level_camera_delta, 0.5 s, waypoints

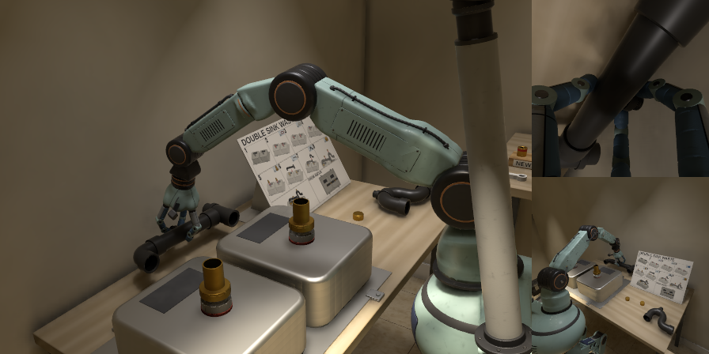R -266 655 1214, -20 97 15, -78 -26 56, 41, tips 0 -37 147, 20 15 145, -20 13 144. Base. Camera 725, -2 39 92, 100 5 0

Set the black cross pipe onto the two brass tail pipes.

R490387438504499505486t500520494i495485495m503489497 B500500500
